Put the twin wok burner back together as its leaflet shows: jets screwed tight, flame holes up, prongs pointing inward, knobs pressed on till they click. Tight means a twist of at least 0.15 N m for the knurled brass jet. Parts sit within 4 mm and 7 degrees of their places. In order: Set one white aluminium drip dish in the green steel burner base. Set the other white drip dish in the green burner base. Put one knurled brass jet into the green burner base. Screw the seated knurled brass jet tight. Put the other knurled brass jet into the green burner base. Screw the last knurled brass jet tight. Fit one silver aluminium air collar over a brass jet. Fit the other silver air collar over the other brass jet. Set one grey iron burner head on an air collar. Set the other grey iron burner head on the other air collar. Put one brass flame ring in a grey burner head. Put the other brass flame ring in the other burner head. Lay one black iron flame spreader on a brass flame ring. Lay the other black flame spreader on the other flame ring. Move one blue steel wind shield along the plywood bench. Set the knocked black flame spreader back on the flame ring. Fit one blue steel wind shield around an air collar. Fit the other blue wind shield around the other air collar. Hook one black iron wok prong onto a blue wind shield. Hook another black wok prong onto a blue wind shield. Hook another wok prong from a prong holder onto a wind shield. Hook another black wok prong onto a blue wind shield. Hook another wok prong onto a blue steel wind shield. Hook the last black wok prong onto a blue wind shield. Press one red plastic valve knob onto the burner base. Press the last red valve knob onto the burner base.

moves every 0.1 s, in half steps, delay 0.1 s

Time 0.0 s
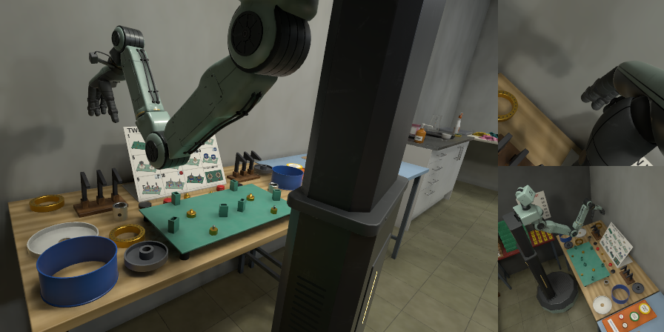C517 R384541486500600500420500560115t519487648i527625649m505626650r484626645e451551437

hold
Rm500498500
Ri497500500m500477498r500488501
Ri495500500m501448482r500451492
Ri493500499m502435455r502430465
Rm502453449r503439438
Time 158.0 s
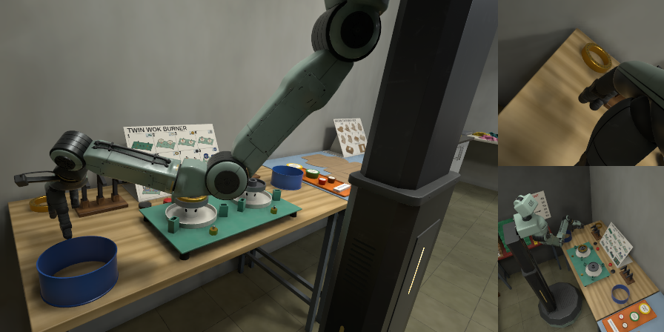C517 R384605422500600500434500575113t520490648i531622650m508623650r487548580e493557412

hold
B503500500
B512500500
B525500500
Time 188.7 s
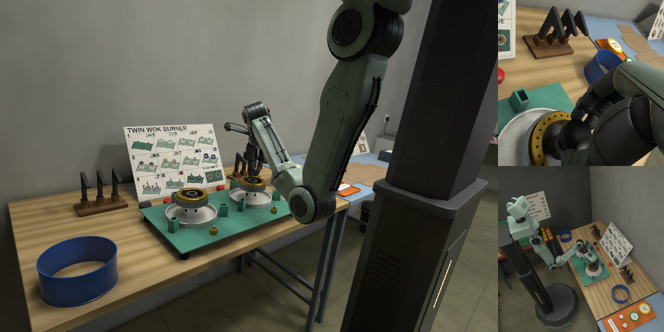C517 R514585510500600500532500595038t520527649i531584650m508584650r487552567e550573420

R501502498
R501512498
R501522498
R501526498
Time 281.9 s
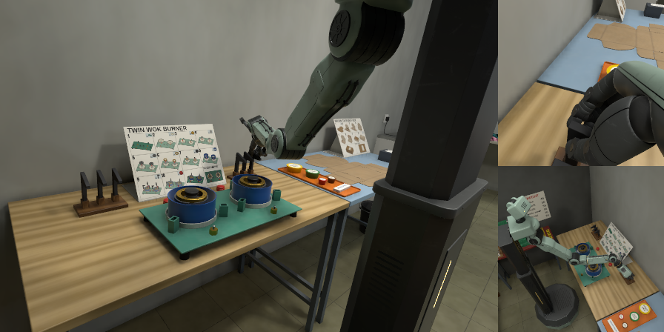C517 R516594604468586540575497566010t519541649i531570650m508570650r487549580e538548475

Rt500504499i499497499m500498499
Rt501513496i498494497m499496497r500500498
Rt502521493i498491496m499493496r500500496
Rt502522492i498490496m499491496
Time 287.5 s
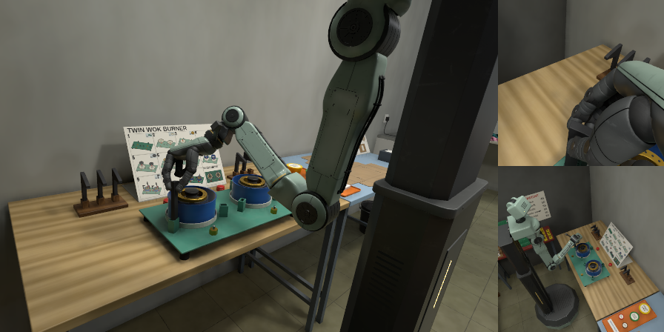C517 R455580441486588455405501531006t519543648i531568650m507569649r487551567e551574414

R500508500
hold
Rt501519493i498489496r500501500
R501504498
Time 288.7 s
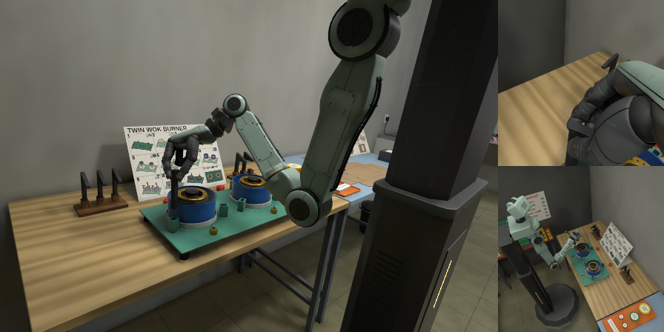C517 R455571441486588455405501531006t518543648i531568650m507569649r487552567e547573418

R502514501500502500500
R502530501
R503534499503502499500
R502530501503504499500
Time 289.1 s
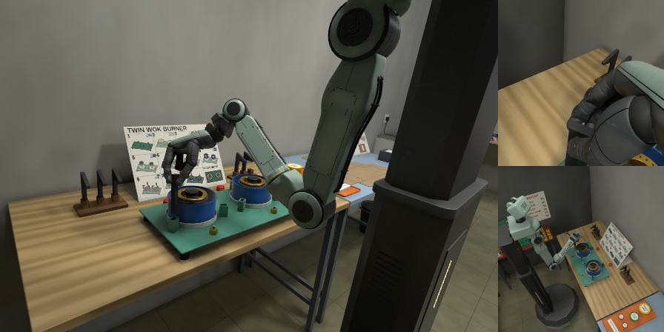C517 R455575441486588455405501532006t518543648i531568650m507569649r487552567e549574416

R500526500
R500520500
R500510500
hold
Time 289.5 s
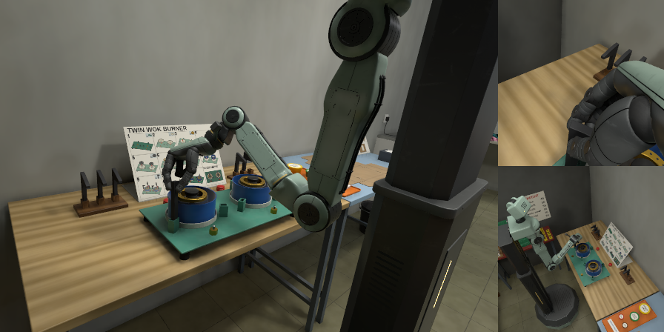C517 R455580441485589456406501533006t519543648i531568650m507569649r487552567e552574414

hold
R500500500
R498494499
R497500501
R499508502t503520494m500490496
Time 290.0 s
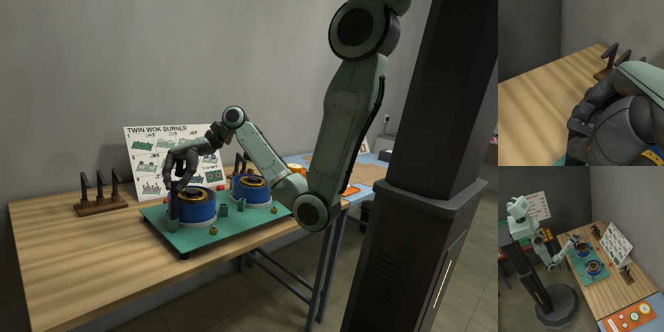C517 R455579441485589456406501534006t518543648i531568650m507569649r487552567e551574414

hold
hold
R500498500
hold
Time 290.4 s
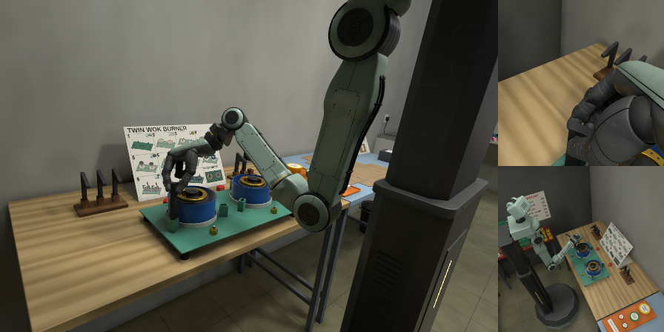C517 R455581441485589456406501534006t518543649i531568650m508569650r487552567e552574414

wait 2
R500510500
R500522500
R503526499
R502522501
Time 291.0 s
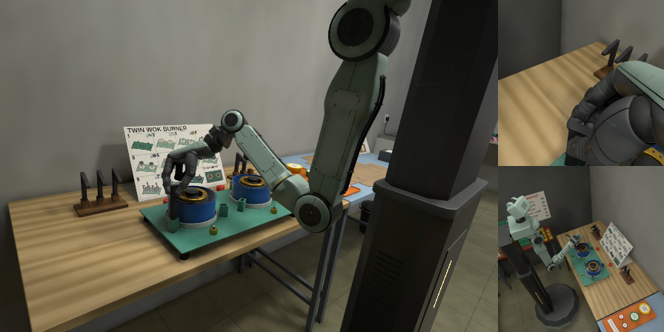C517 R455583441485589456406501533006t519543649i531568650m508569650r487552567e553574413

R500512500
hold
hold
hold
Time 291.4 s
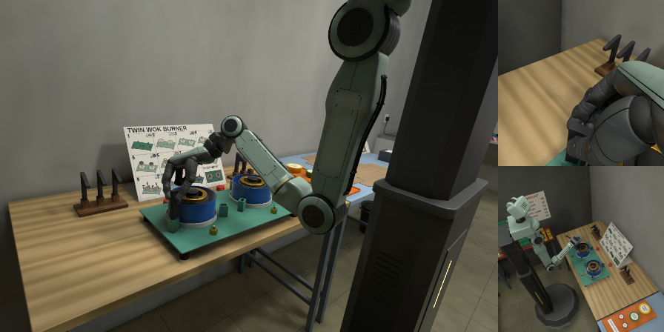C517 R455587441485589456406501534006t519543649i531568650m508569650r487552567e554574412

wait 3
Rt504520493m499490495
hold
hold
R498498499t502510497i499495498m500495498
Rt499500500i500499500m501500500
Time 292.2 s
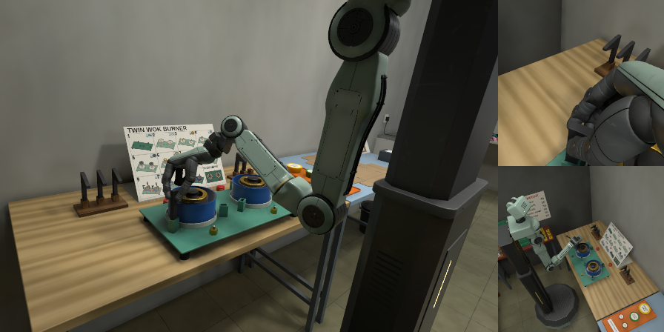C517 R455587441485589456406501534007t519543649i531568650m508569650r487552567e554574412

Rt500499500i500501500m500501500
hold
Rt500500499i500501500m499501500
Ri500501500m500502500
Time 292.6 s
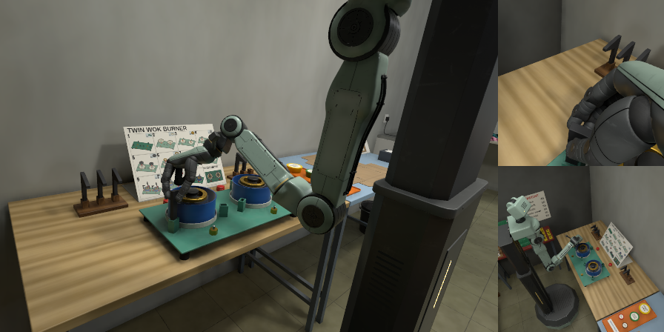C517 R455586441485589456406501534010t518540649i531569650m508570650r487552567e554574412

Rt501496500i500505500m500505500r500500501
Rt501496500m500504500r500498505
Rt501497500r500499506
Rr500499506
R502486501t500501500r500499506
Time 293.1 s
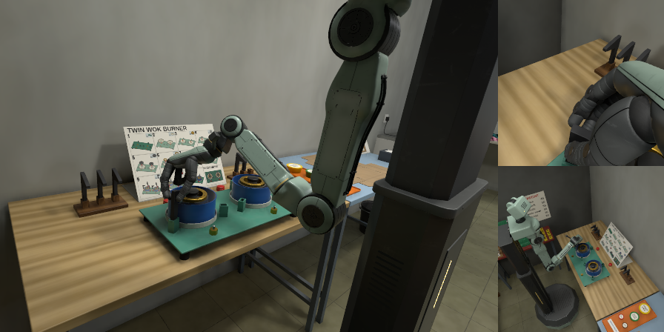C517 R455586441485589456406501534019t519537649i531574650m508575650r487550571e554574412

R502462501r500498505
R490436502503496499500r500498505
R473420508508490497500
R453428517515484496500
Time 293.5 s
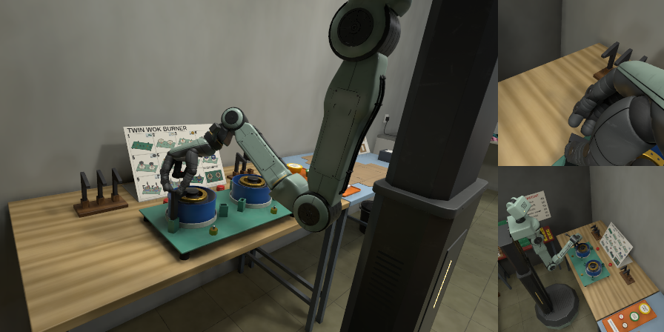C517 R454578441486589457405501533018t519537649i531574650m508575650r487549578e550574415

R434452522519478495500
R424476524522474494500
R424490526526472496500
R426498525527474499500
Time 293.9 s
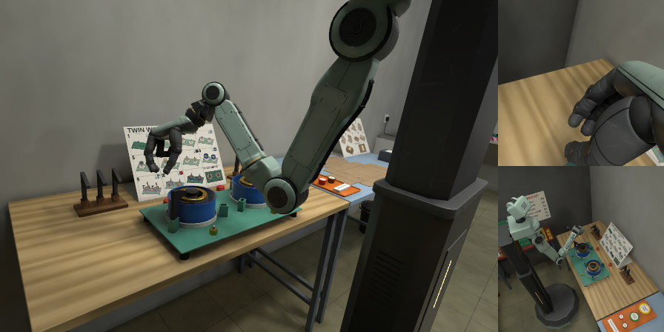C517 R441568446495595468402501517018t519538649i531575650m508575650r487548580e530569427

R426506525526474500500
R426510525525474502500
R426514525526474505500
R426518525526474505500
